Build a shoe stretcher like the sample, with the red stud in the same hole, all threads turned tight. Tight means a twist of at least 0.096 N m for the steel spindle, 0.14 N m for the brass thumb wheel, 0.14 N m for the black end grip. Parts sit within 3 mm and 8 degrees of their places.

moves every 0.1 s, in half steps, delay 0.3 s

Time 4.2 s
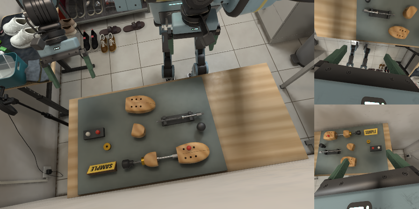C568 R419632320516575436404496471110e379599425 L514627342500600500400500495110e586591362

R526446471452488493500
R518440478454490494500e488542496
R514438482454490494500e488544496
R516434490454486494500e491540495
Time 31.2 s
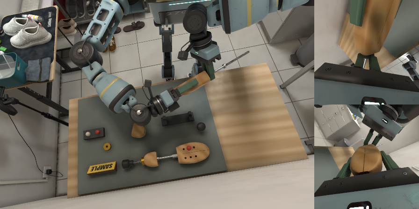C568 R517653324586499550517406469077e418645352 L533658333530583453457555571015e592592362

R500502500593500556500 L500498500489502495500
R500500500593500556500e509460496 L500496500489500495500
R500500500593500556500 L500496500489500495500
R500500500590500557500 L500496500489500495500
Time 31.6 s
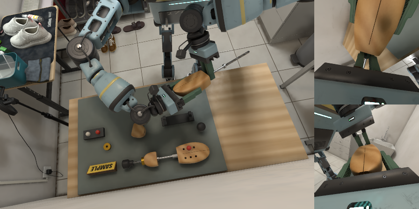C568 R517653324586499550544452424077e418638351 L533658332533579448460562568015e588590363

R498502499590500557500 L500496500489500495500
R498500499591500555500 L500496500489500495500
R498502499593500556500e517462497 L500496500489500495500
R500502500593500556500 L502496501489500495500
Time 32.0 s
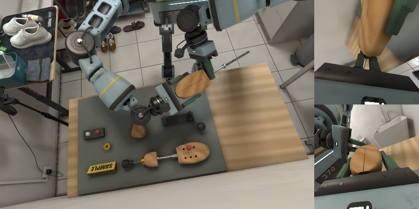C568 R517653324586499550546542422077e421630350 L533657332537572441463570562015e585588363

R500500500590500557500 L502496501488500494500
R498502499585500554500 L499498502489502495500
R498502499553500534500 L499498502495502497500
R498502499519500512500
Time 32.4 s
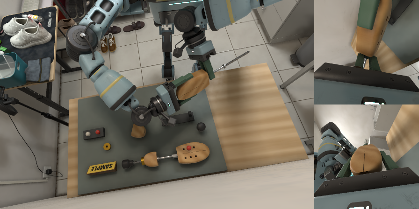C568 R517653324586499551522591465077e424623350 L534657332540566436466575557015e582587364

R498500499
hold
R498500499497500501519
hold
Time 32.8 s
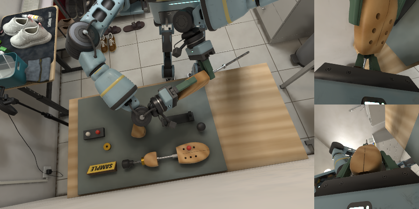C568 R517653324586499550497600506077e427619349 L534657332541562433468578553015e579587364

hold
hold
hold
hold
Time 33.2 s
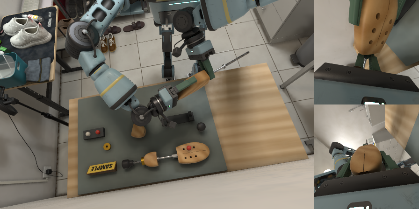C568 R517653324586500550497600506077e426619350 L534657332541562433468578553015e580587364

hold
hold
R500500500494500495500
R499500502461498476500
R499500502424498455500e487522500
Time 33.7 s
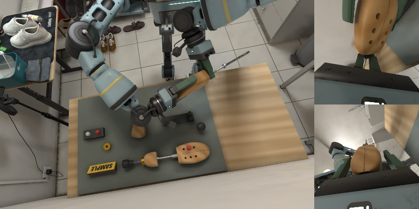C568 R517653324586500550497600506096e426619350 L534657332541562433469578554015e580587364

R502500501407500444500
R502500501406500443500
R500500500406500443500e486530502
R500500500407500444500
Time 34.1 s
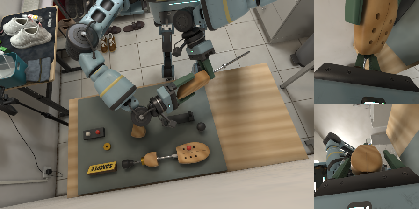C568 R517653324586500551509598485096e425622350 L534657332541562433469578554015e580587364

R502500501406500443500
R500498500406498443500
R500500500406498443500e495530502
R500500500406500443500
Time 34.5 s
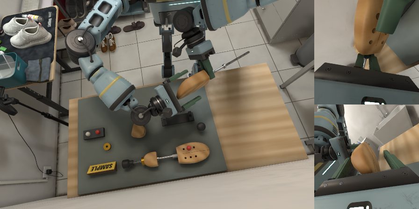C568 R517653324586500550545544422096e421629350 L534657332541562433469578554015e580587364

R502500501407500444500
R500500500406500443500
R500500500407500444500e495532504
R500500500407500444500
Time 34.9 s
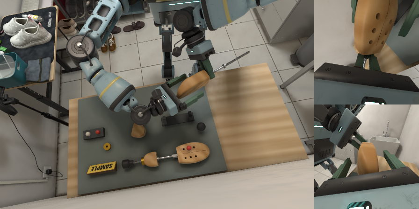C568 R517653324586500551547462420096e419636351 L534657332541562433469578554015e580587364

R502500501406498443500
R500500500406498443500e502532505
R500498500406500443500
R500500500407500444500
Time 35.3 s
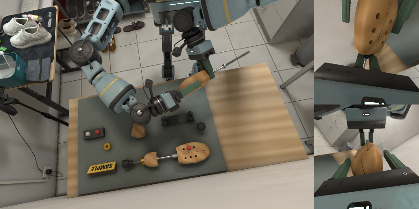C568 R517653324586500550517406471096e418644352 L534657332541562433469578554015e580587364

R500500500407498444500
R502498501407498441500e506530505
R502500501407500441500
R502500501406500443500
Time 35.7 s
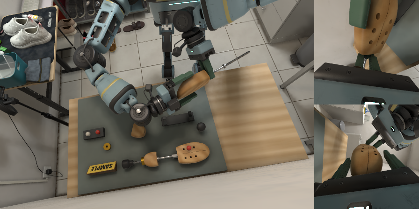C568 R517653324586500550476412541096e418652353 L534657332541562433469578554015e580587364

R500500500406500443500
R500500500407498444500
R500500500406498443500e513526505
R502498501406500443500
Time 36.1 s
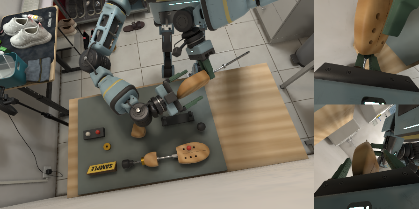C568 R517653324586500550451477584096e420659355 L534657332541562433469578554015e580587364

R500498500406500443500
R500500500406500443500
R500500500407500444500
R502500501412498448500e518522505
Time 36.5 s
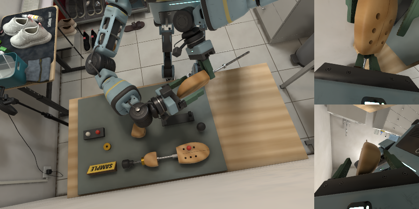C568 R517653324586500551458556571096e423666356 L534657332541562433469578554015e580587364

R500500500445498467500
R500500500483500489500
hold
R500500500500500500500
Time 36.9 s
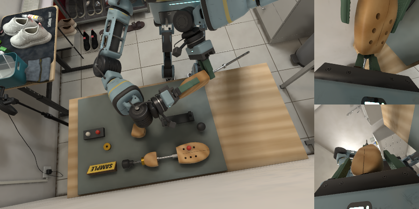C568 R517653324586500551492599513096e428672358 L534657332541562433469578554015e580587364

hold
hold
R500498500500500500460
R499498502500500500460
R499500502500500500460
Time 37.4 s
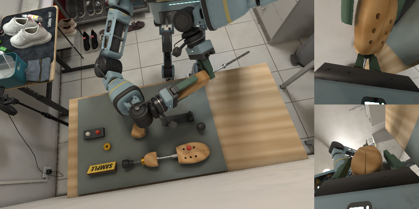C568 R517653324586500551497600505096e428673358 L534657332541562433469578554015e580587364

R500500500500500500460
R500498500507500504490
R500500500541500525490
R500498500576500545490
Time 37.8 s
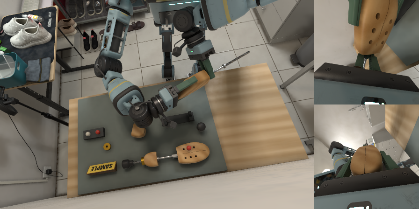C568 R517653324586500551497600505077e428673358 L534657332541562433468578554015e580587364

R500498500589502554500e479470494 L500498500498500499500
R500498500593502556500
R500500500594502557500 L499500502501500498500
R500500500594500557500e483466494
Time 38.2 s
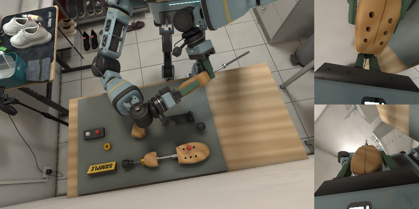C568 R517653324586500551480592535077e426671357 L534657332541562433468578553015e580587364

R500498500594500557500
R500498500594502557500
R500498500594502557500
R501498498594502557500e488462494
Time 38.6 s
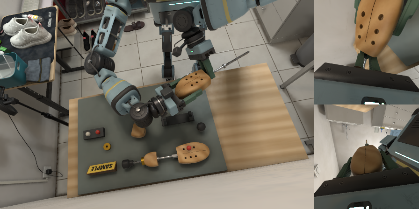C568 R517654324586500551450522584077e422664356 L534656332541562433468579553015e580587364

R501498498594500557500
R501500498593500556500
R501500498592502558500
R501500498593502559500e494460495
